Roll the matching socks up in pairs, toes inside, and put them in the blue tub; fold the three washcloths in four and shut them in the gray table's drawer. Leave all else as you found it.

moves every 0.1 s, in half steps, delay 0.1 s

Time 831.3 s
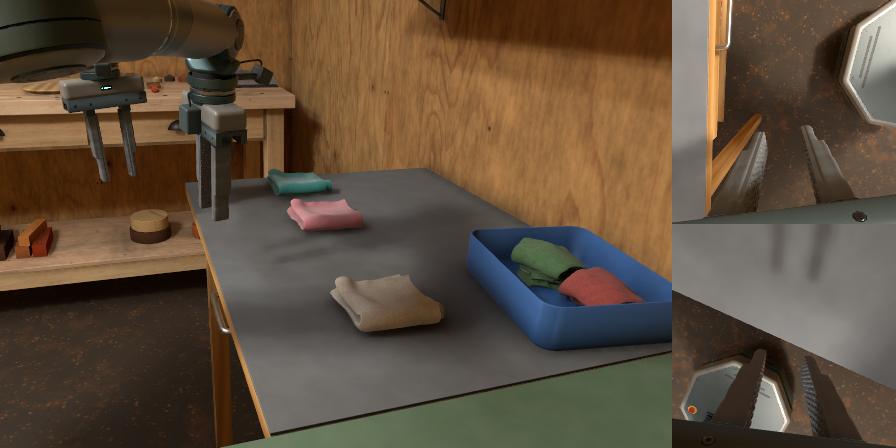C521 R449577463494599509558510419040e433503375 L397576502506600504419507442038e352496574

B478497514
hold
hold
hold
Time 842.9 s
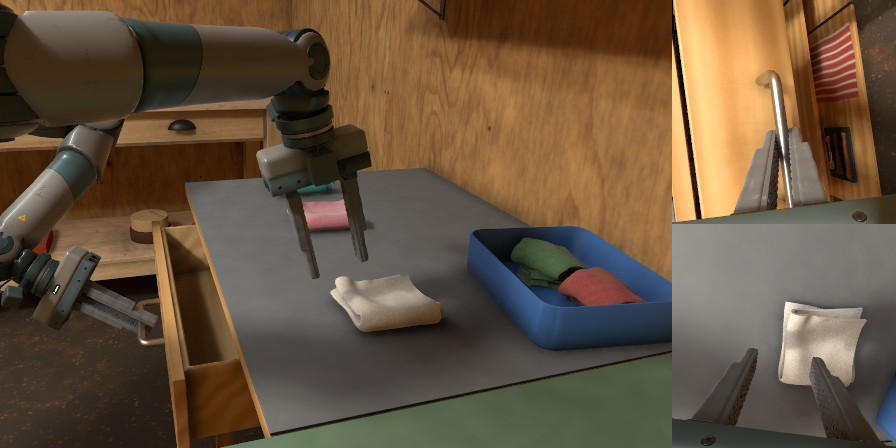C521 R502582426523597508592476532058e430513357 L422631464587550504452586483012e379560535

L443500482e482552499
L447500485e481550498
L449500486
L454500486e488536492
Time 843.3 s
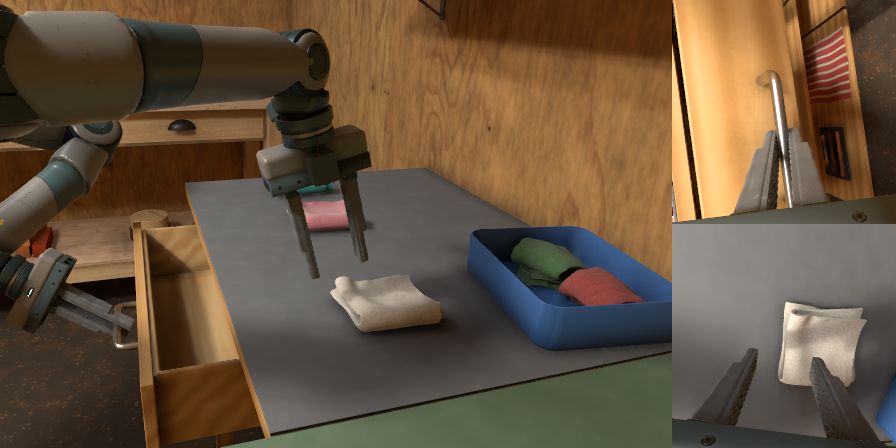C521 R502582426523597508592476532058e430513357 L414631461587550504452586483012e377567534

L457500489e487534495
L468500493e487528501
L480500496
hold
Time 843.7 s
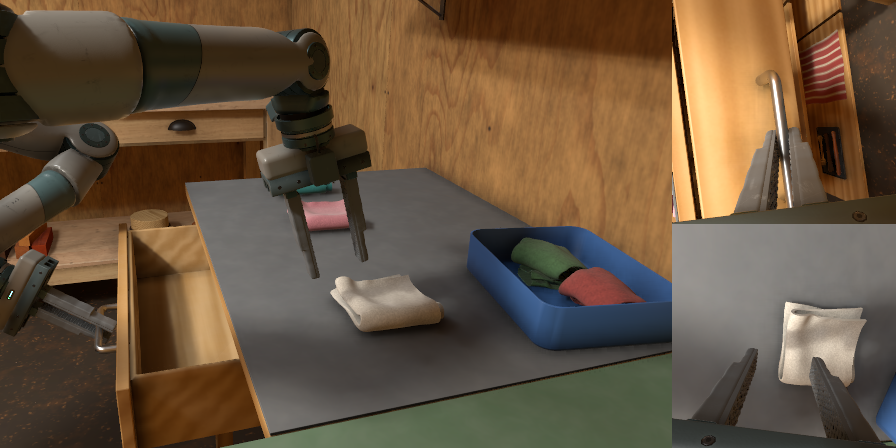C521 R502582426523597508592476532058e430513357 L409631459587550504452586483012e375572533

hold
hold
L480500496
L467500491e486528498
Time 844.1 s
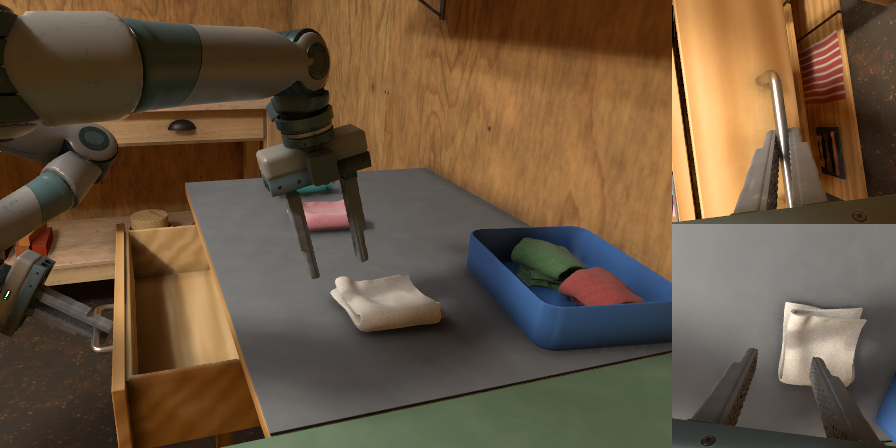C521 R502582426523597508592476532058e430513357 L408631459587550504452586483012e375573533

L455500488e473550499
L451500485e464562503
L451500485e460568503
L451500485e457568502
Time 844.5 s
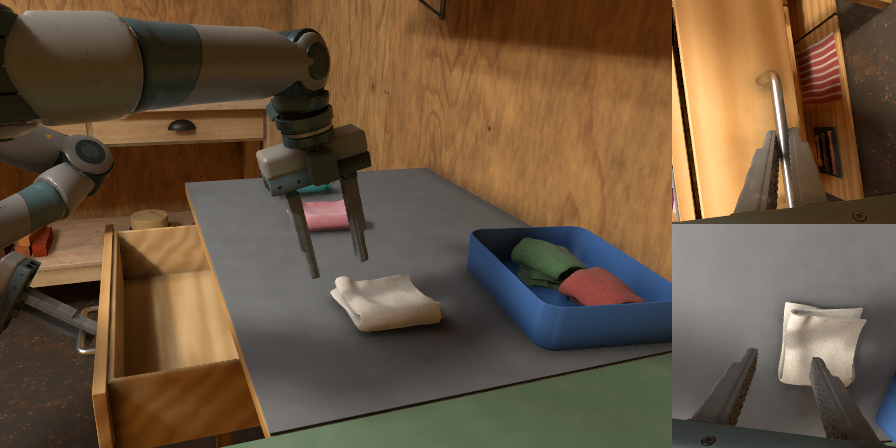C521 R502582426523597508592476532058e430513357 L401631457587550504451586483012e371582532

L451500485e454568501
L452500487e453564500
L465500490e465546501
hold
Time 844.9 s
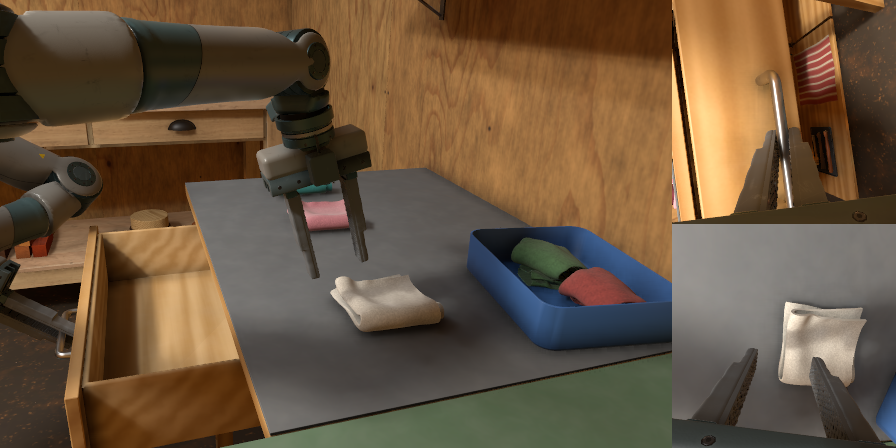C521 R502582426523597508592476532058e430513357 L395631455587550504451586483012e364592531

hold
L494500501
hold
hold
L494500501500502500510
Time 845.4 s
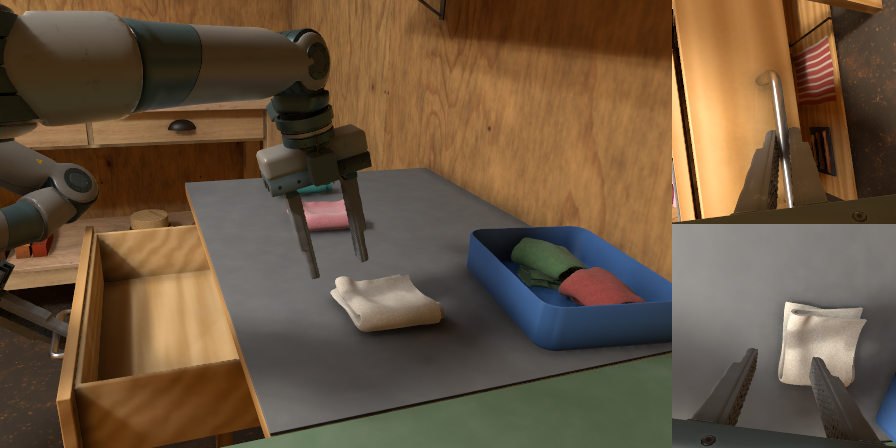C521 R502582426523597508592476532058e430513357 L394631454587550504451586483012e363593531

L494500501500502500504
L496498502
L498498501500500500500
L498498501500500500516
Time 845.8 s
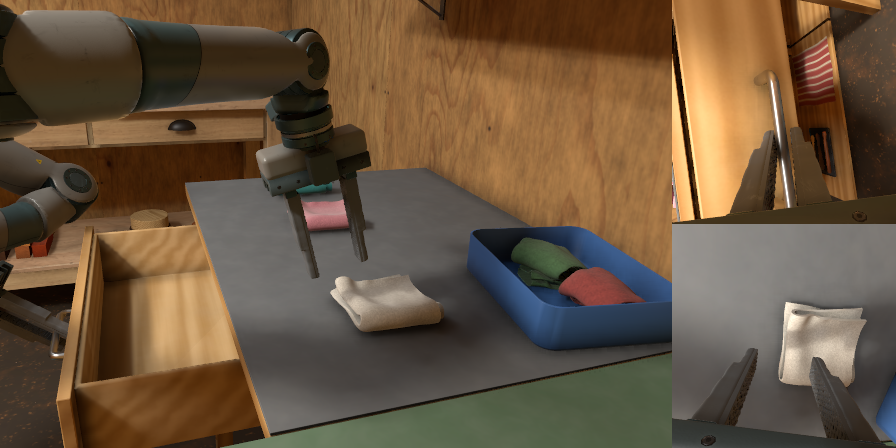C521 R502581426523597508592476532058e430513357 L394631454586550504451586483016e363593531

hold
hold
hold
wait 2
L484492494498502501500e485514505
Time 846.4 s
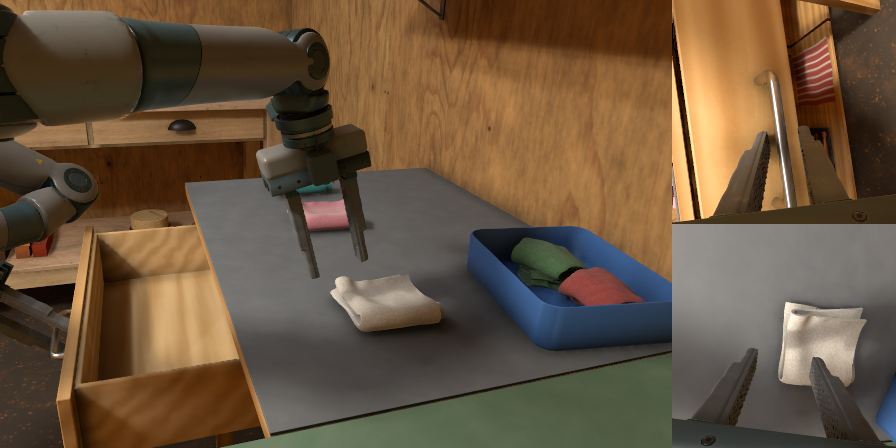C521 R502582426523597508592476532058e430513357 L394631454586550504451586483032e363593531

L472486487496504502500e471530505
L468480479494508501500e461538507
L476474476494508501500e461538507
L488468468493512499500e465532505
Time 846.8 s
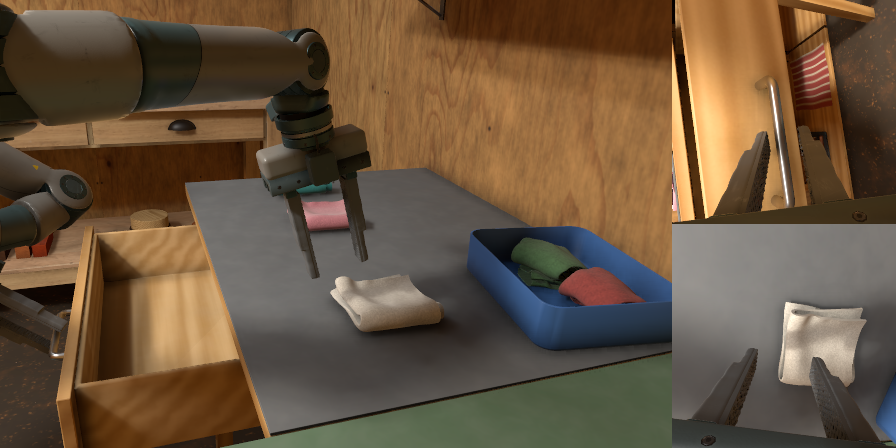C521 R502582426523597508592476532058e430513357 L390629452586551500450585483032e358599532

L498464461491512500500e473526504
L505458454490514498500e492512497
L511452447488514499500
L511448444488516499500
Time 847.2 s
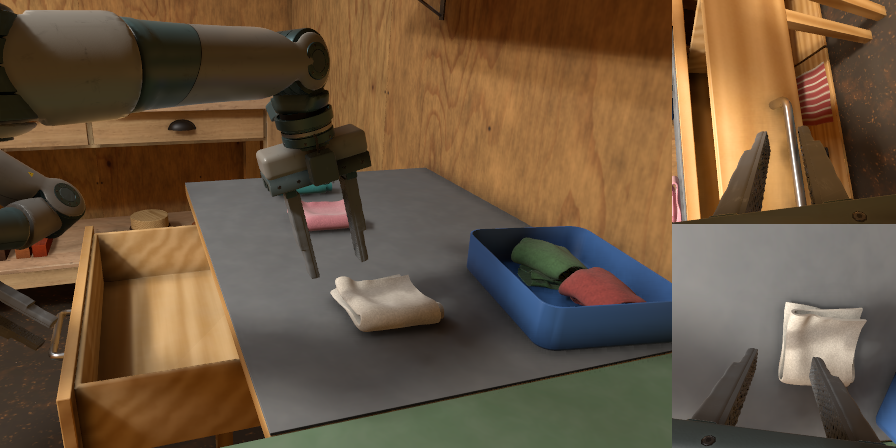C521 R502582426523597508592476532058e430513357 L390623445586551491448584482032e355602531

L511448444489516501500
L513446448490514502500
L515446451491510504500
L517444455491508504500e537474470
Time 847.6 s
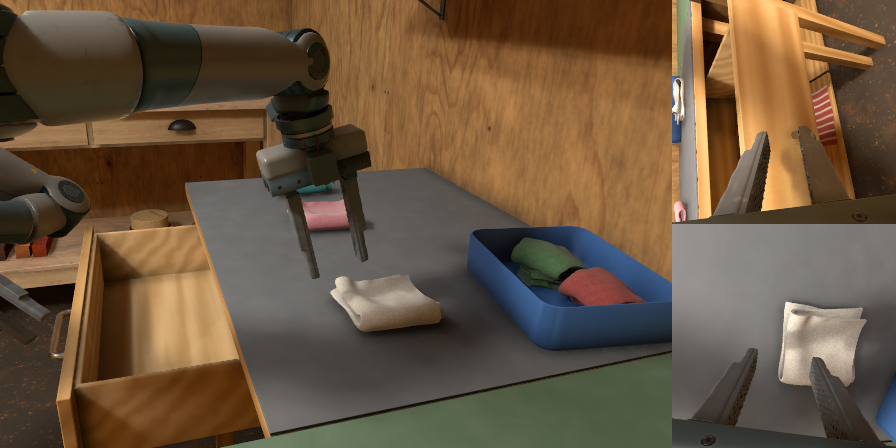C521 R502582426523597508592476532058e430513357 L392614436584551481446582482032e360599526

L518442458494506505500e542470472
L520446467494506505500
L522450476494506507500
L528458494495502509500
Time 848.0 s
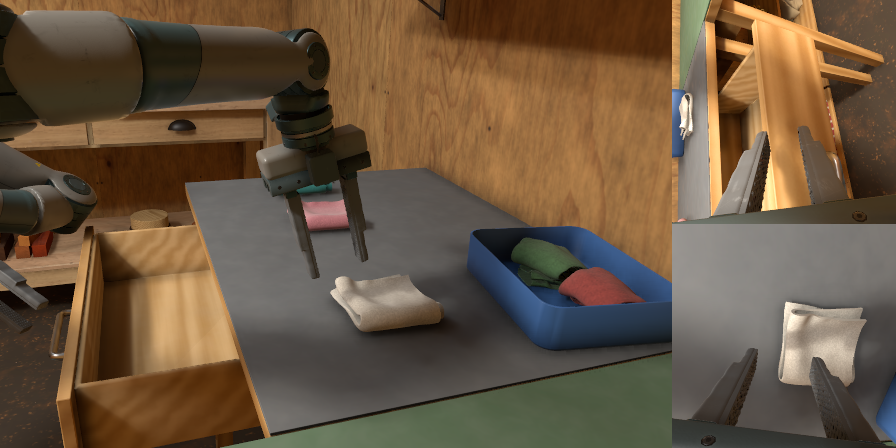C521 R502582426523597508592476532058e430513357 L396606430581554477442579481032e366594522

L535464508498498510500e530452517
L543472526499496512500e524446533
L549476535501494511500e518448543
L536484530e506466537
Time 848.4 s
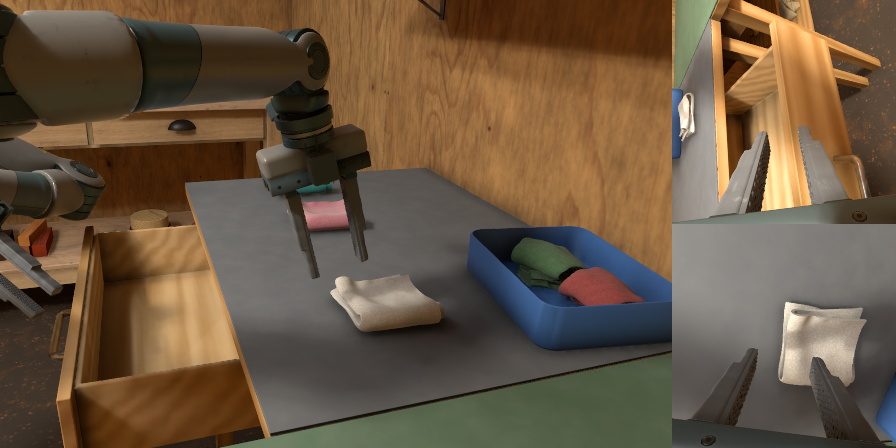C521 R502582426523597508592476532058e430513357 L403601432578558477438575479032e371587525

L519490518
hold
hold
hold
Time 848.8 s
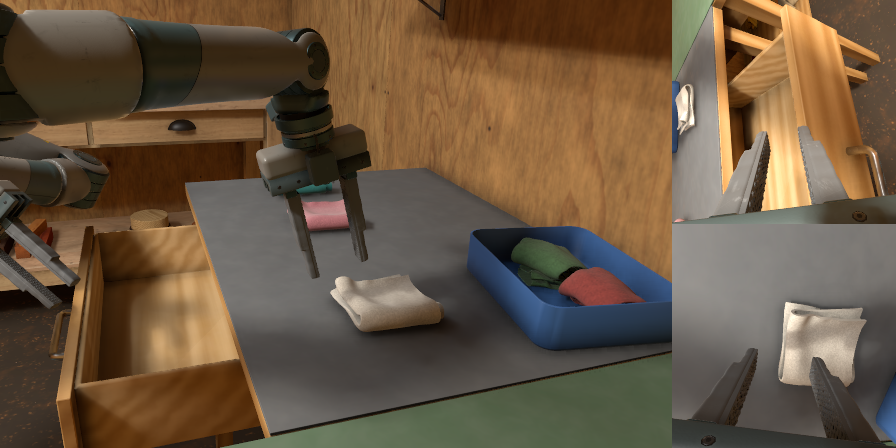C521 R502582426523597508592476532058e430513357 L406600434577560479437574478032e371584527

L516492521502496508500
L536484540503492516500
L551478558503490521500
L554476563504490522506
L549476568504490522500
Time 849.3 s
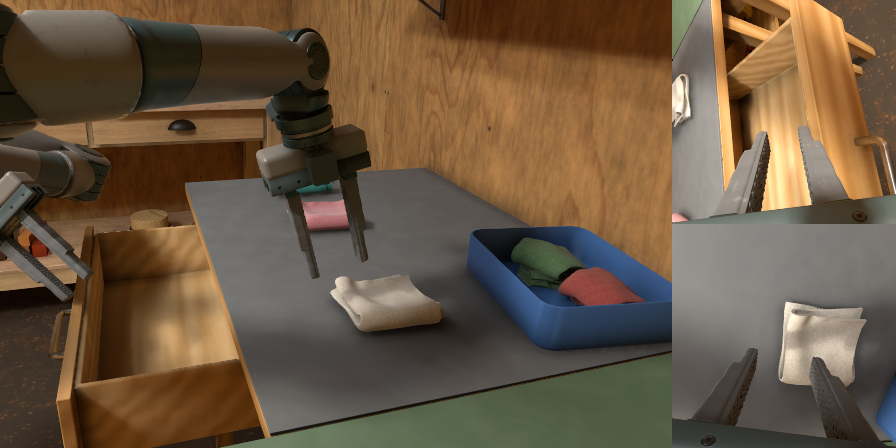C521 R502582426523597508592476532058e430513357 L411598440573566482432569477033e372579533

L546476567505490524500
L543476568504490522500
L541476569504490522500
L538478573505490520500
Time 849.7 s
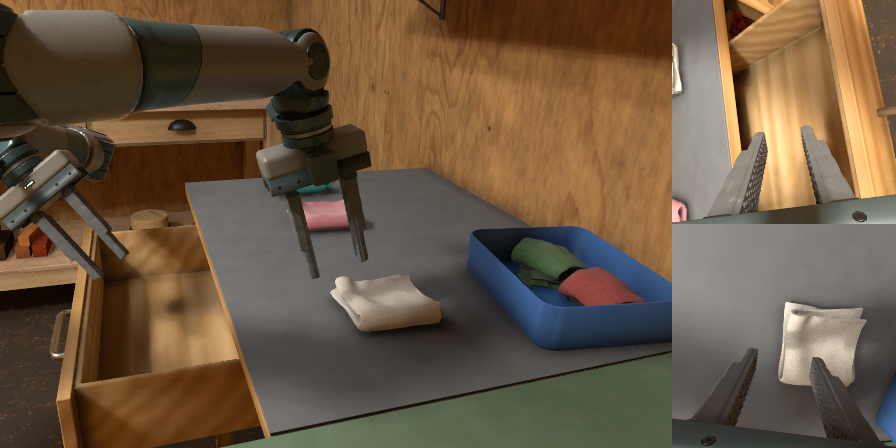C521 R502582426523597508592476532058e430513357 L419594451564576488424560475038e372571539

L537478575507492519505
L535478576507492519500
L534478577507492519500
L530478579507492519500e493448541
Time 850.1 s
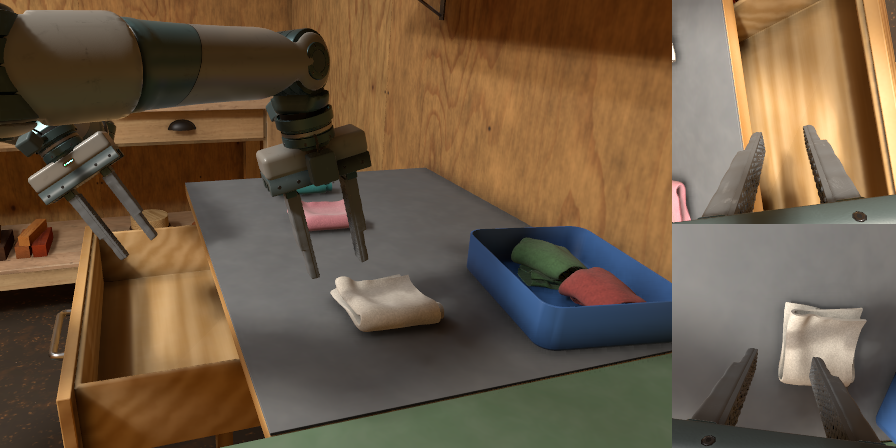C521 R502582426523597508592476532058e430513357 L426591463555583493419552473043e371564545

L529478581508494516503e491428548
L527478582508494516500e491424546
L524478586506492517500e486442542
L521478587507492519500
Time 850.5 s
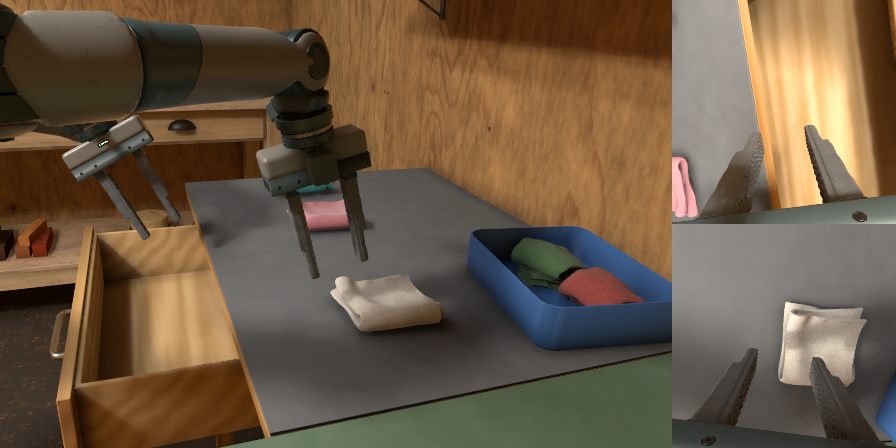C521 R502582426523597508592476532058e430513357 L431588476547588499415545472046e370553553

L518480582506494517500
L513484560506496513500
L504490533503498507503
hold
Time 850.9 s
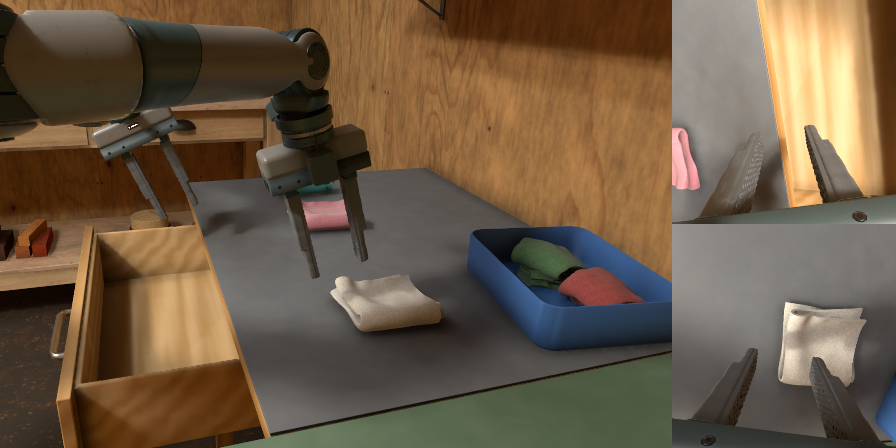C521 R502582426523597508592476532058e430513357 L434585489538592503412538470046e368549556

hold
L498498501
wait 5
L497500499
hold
hold
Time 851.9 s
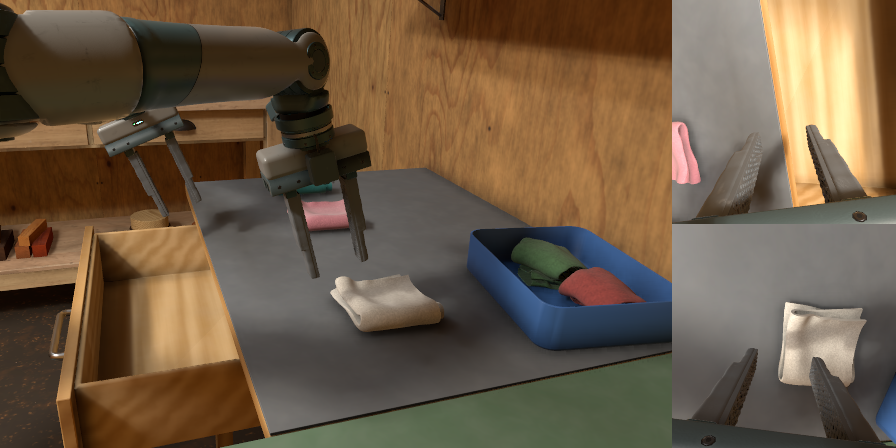C521 R502582426523597508592476532058e430513357 L434585489538593504412537470049e368549556

L509496533
L520494568501498502500
L529494597500498504500
L532494607501498506500
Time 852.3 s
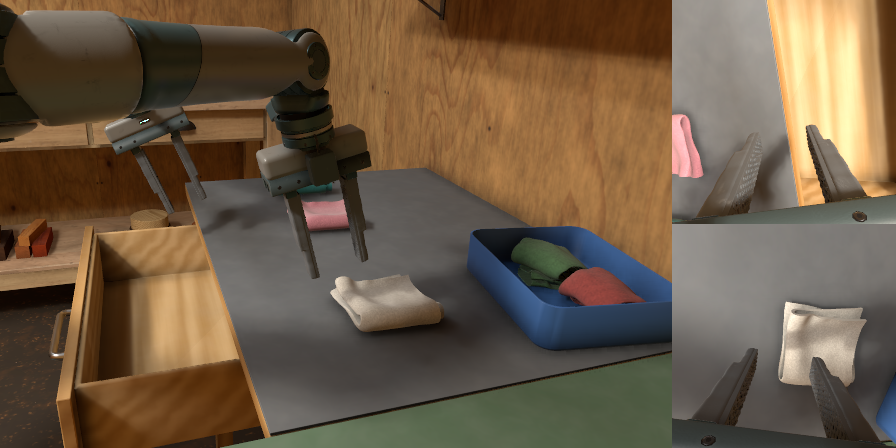C521 R502582426523597508592476532058e430513357 L437585497537593504412536470049e365548560

L533492608501498506500
L532492607503498505504
L532492607503498505500
L532492607503500505500
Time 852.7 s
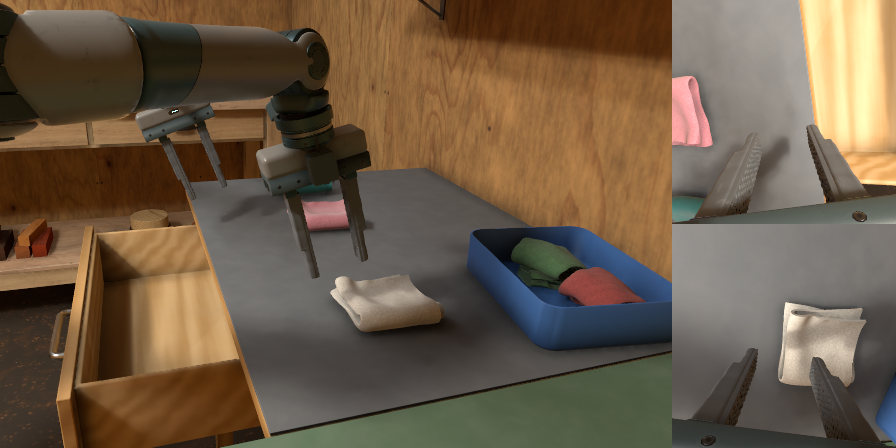C521 R502582426523597508592476532058e430513357 L443584515533594505411533469053e360546565

L532492607503500505500
L532492607
L532494607502498504500
L532492607503498505500
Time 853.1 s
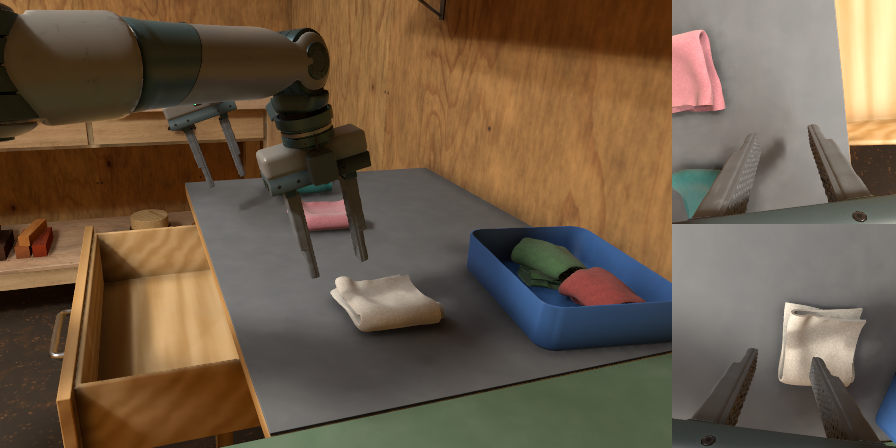C521 R502582426523597508592476532058e430513357 L448583532530595506410530470053e357543569

L534492606501498506500
L534492606503498505504
L534492606502498504500
L534492606502498504500
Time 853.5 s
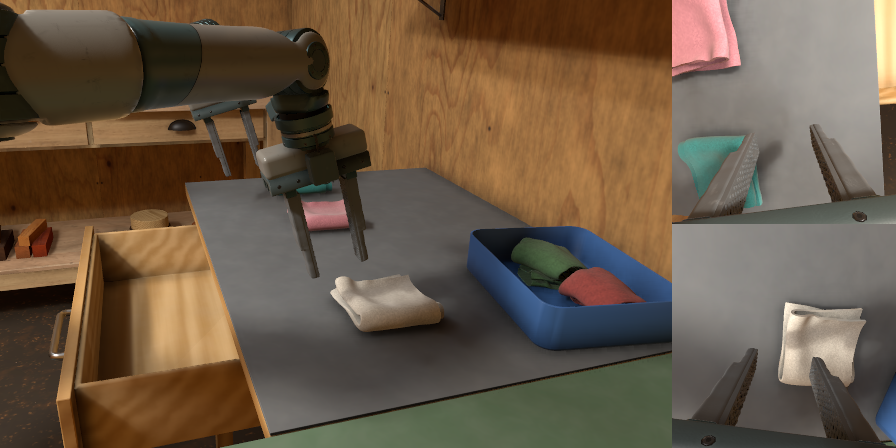C521 R502582426523597508592476532058e430513357 L454583550526596506409526469057e358540569

L534492606503498505500
L531492600
L520494572503500503500
hold
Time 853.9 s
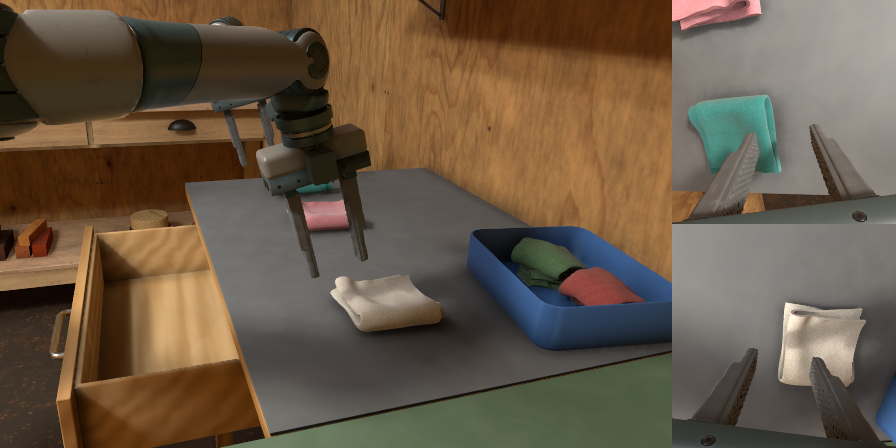C521 R502582426523597508592476532058e430513357 L459582566522597506408523468057e361536566

hold
L499498503
hold
hold
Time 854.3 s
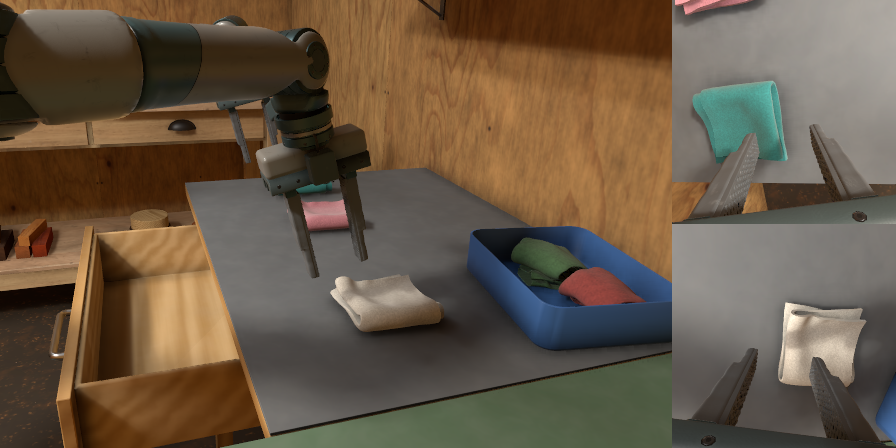C521 R502581426523597508592476532058e430513357 L460581568523597508408524469057e361536566

R515518504
R530538508501500502500
R537554509
R535558508499500503500
R525554506
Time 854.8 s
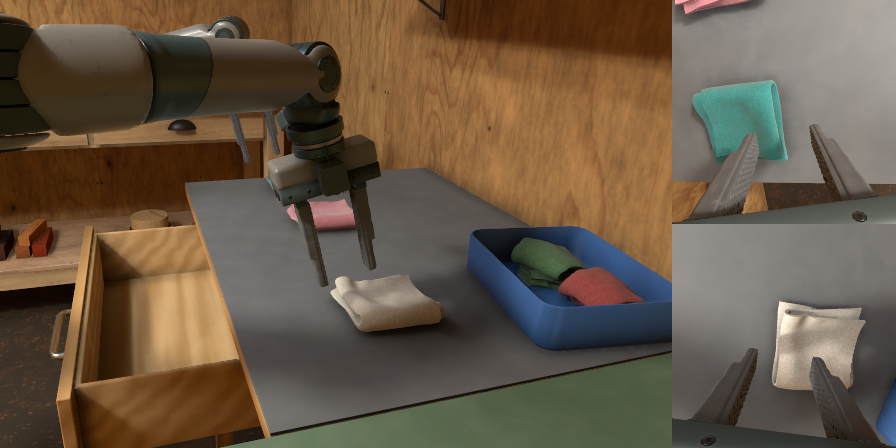C521 R507588427521597508592477532058e431518363 L460582568523597508408524469057e361536566

R516548506
R510540502500500500500
R505536502
R503526501
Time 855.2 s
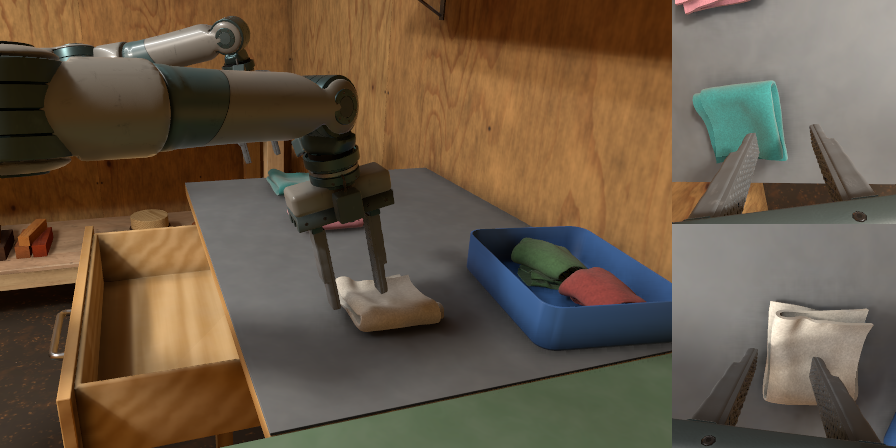C521 R510596428521598507592478532058e432523367 L460582568523597508408524469057e361536566

R500520500500500500492
R500510500501500497500
R502504499500500496487
R504500500502500495500
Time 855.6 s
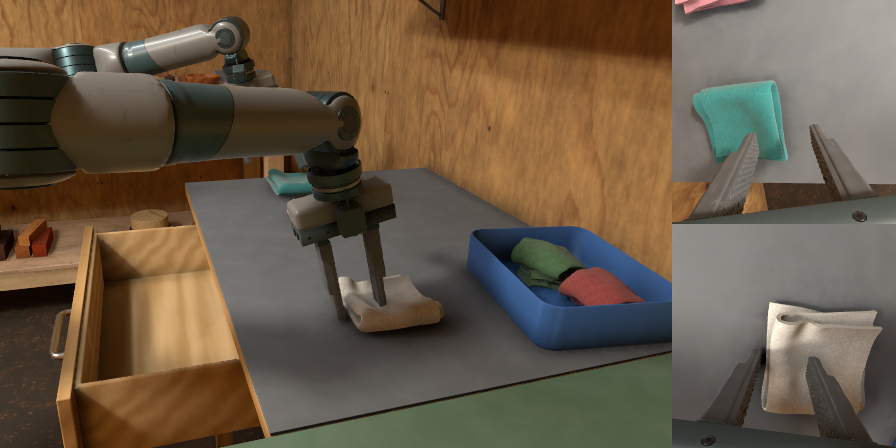C521 R511599429521597508592478532045e432524367 L460582568523597508408524469057e361536566

R505498502502500495495
R505498502502500495500
R505498502502500495495
R505498502502500495500
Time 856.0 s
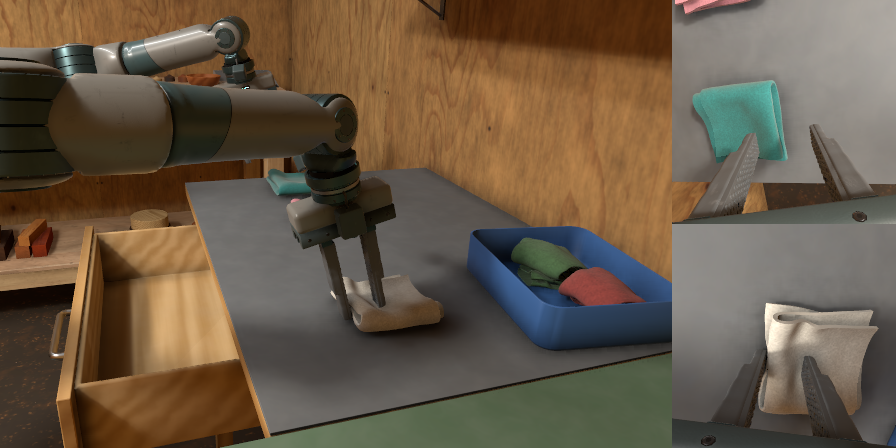C521 R512599429524597509591475532035e432524366 L460582568523597508408524469057e361536566

R505498502502500495495
R505498502502500495500
R504498500502500495500
R503498501502500495500
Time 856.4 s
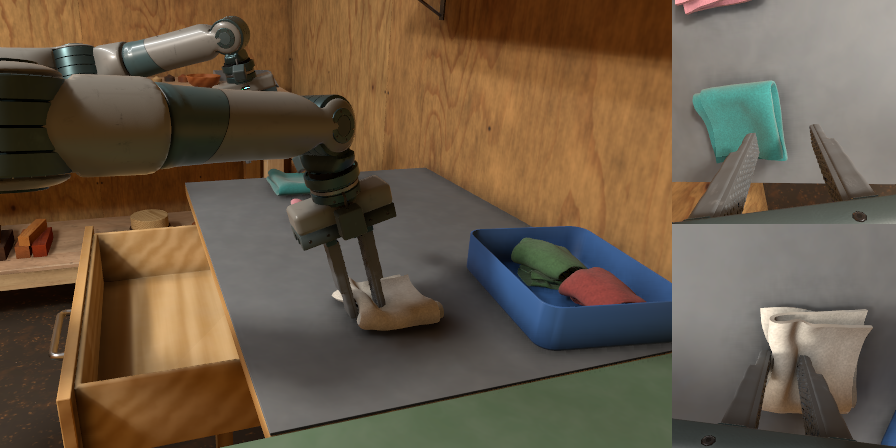C521 R513599429527596509591472531030e432524365 L460582568523597508408524469057e361536566

hold
hold
hold
R499498498500500500496
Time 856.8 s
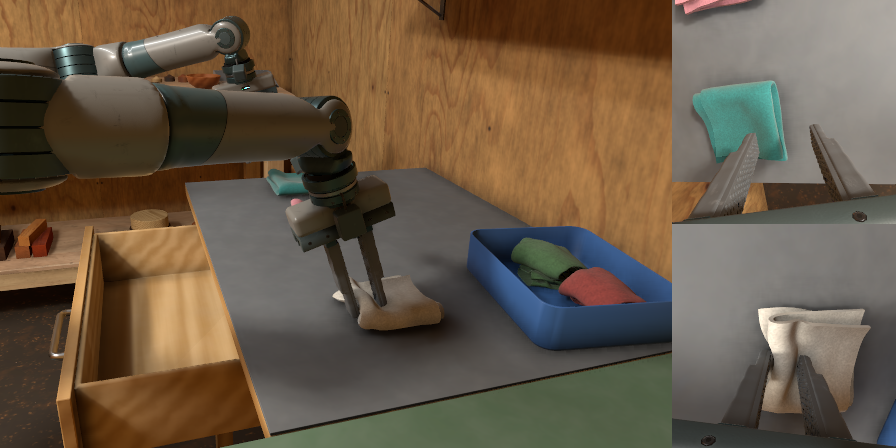C521 R513599429528595510590470531030e432524364 L460582568523597508408524469057e361536565

R502498499500500500492
hold
R502498499499500498500
R500498500
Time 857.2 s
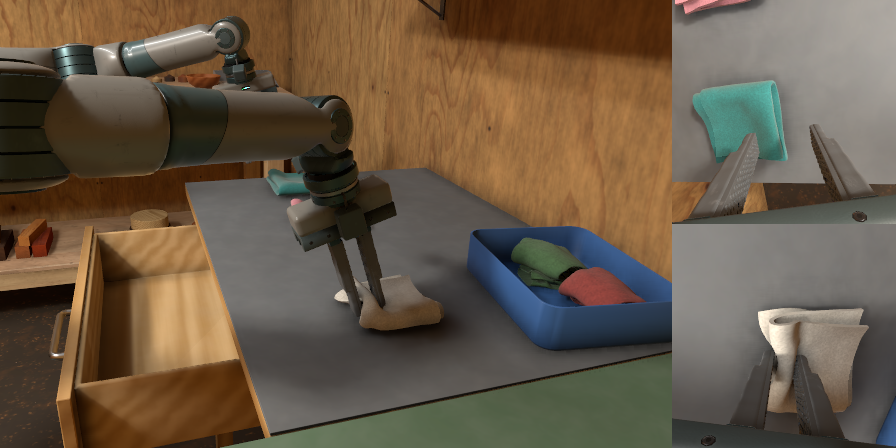C521 R514599429528595510590470531022e432524364 L460582568523597508408524469057e361536566

hold
hold
hold
R500500500502500499496
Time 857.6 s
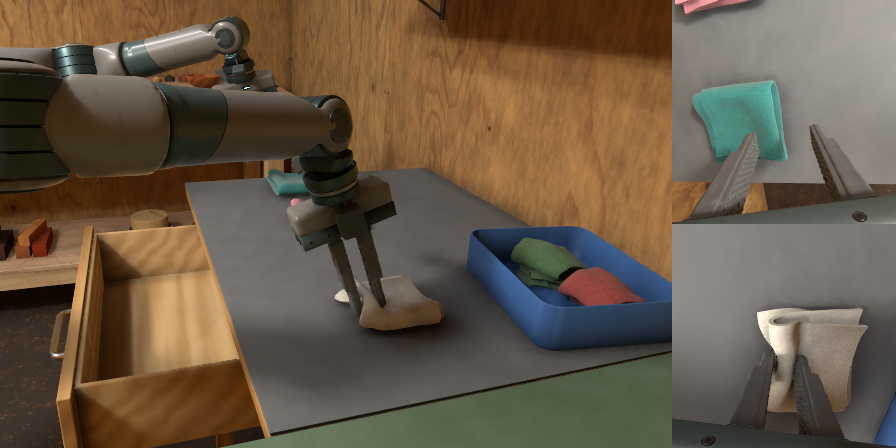C521 R514599429529595510590469531022e432524365 L460582568523597508408524469057e361536566

hold
R497500499500500500496
R497498499500500500500
R497498499500500500496
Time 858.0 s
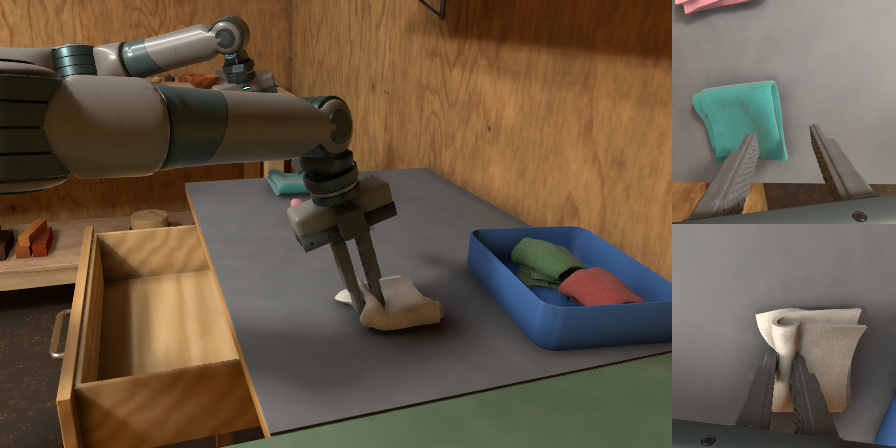C521 R514599430529595510590469531015e432524364 L460582568523597508408524469057e361536566

hold
R497500499500500500496
hold
R497500499500500500496
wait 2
R499488498501500497500
R499476498502500495500
R500464500503500492506
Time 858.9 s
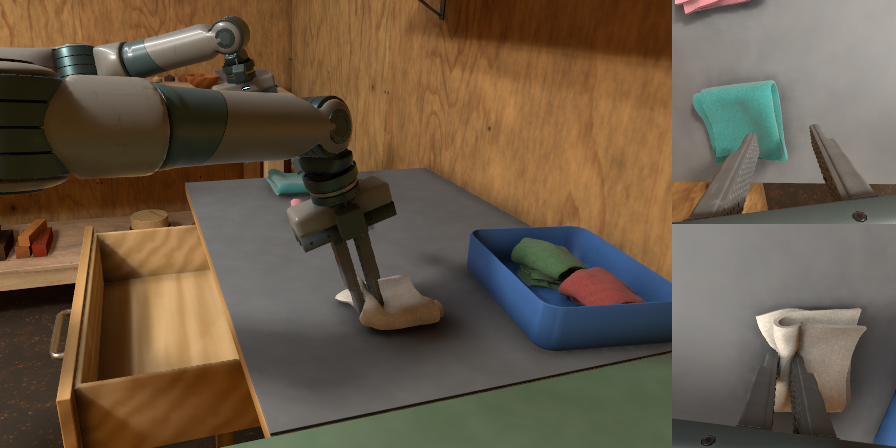C521 R514598430530595510590468531014e432524363 L460582568523597508408524469057e361536566

R498458501504500489500
R498454501506500489506
R498450501505500487500
R498446501506500489500
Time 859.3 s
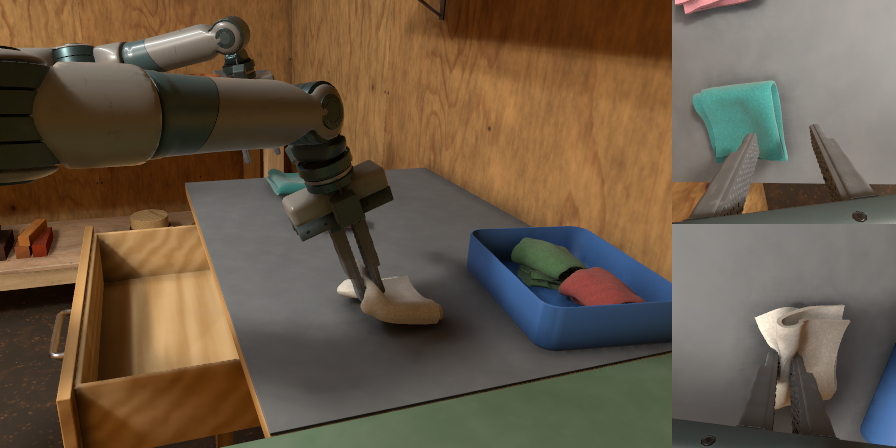C521 R514592430535593512588463530013e431520359 L460582568523597508408524469057e361536566

R497444503506500489500
R496440506505500487500
R496442506503500488500
R495458504
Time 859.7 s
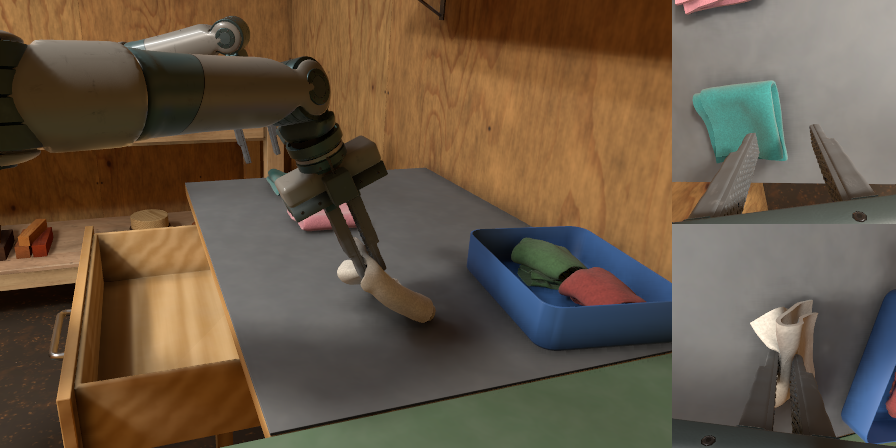C521 R514583430542590515585456529013e430516355 L460582568523597508408524469057e361536566

hold
R496490500501500497500
R497496499
hold
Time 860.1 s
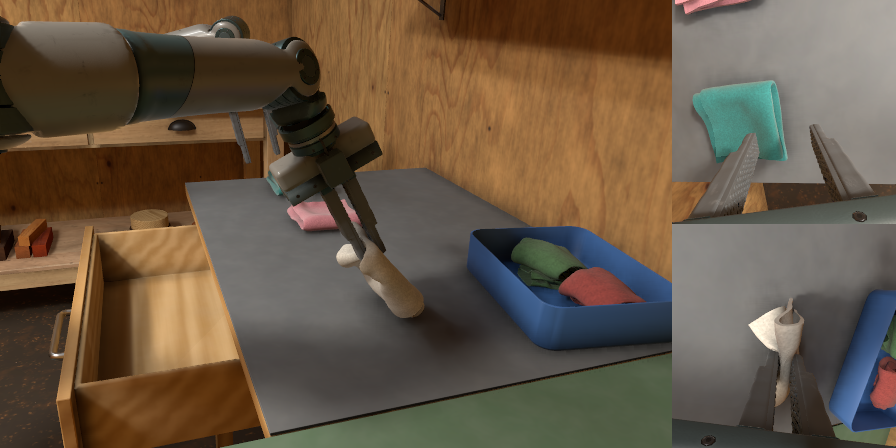C521 R514579431544588515584453529013e429515354 L460582568523597508408524469057e361536566

hold
hold
R478492499500512500500
R456486501500524500500e497478503
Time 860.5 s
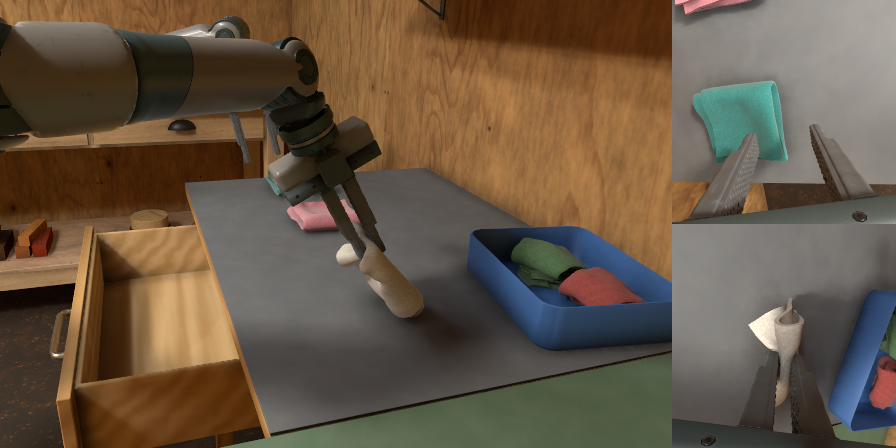C521 R513579431544588515584453528013e429515354 L460582568523597508408524469057e361536566

R438480500500532500500e494466501
R432476501500536500500e494464505
R431480499500536500500e497474508
R433482498500538500500e498480510
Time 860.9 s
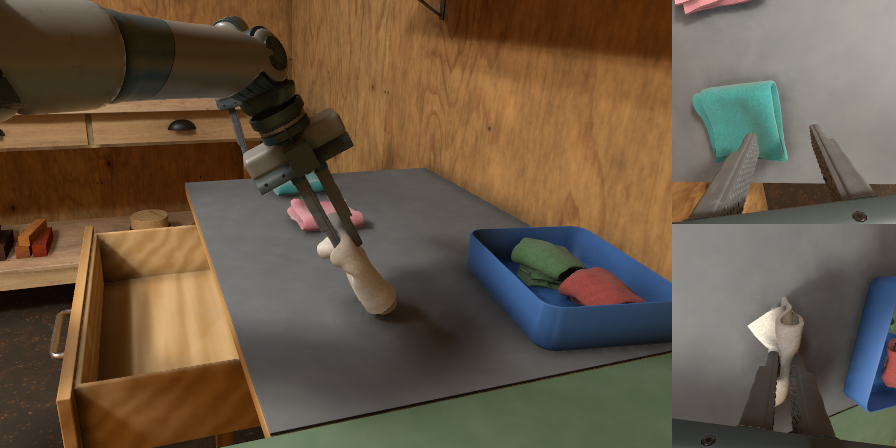C521 R503576431547588507587453512013e428509353 L460582568523597508408524469057e361536566

R435488497500538500500e500484513 L499498498
R436490495500538500500e499482518
R438494494500536500500
R439498493499536503500
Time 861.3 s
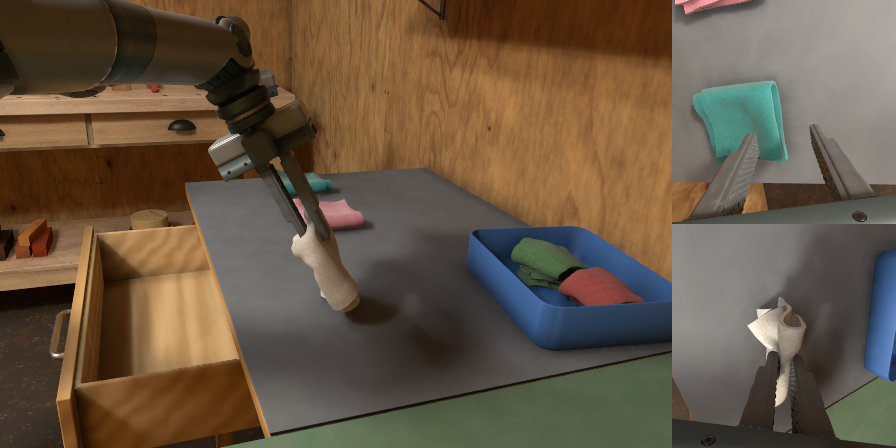C521 R493574430548588497588452493013e427505354 L460582568523597508408524469057e362536565

R439498493499536503500
R442498494499536503500
R443498491500538500500
R443498491500538500500
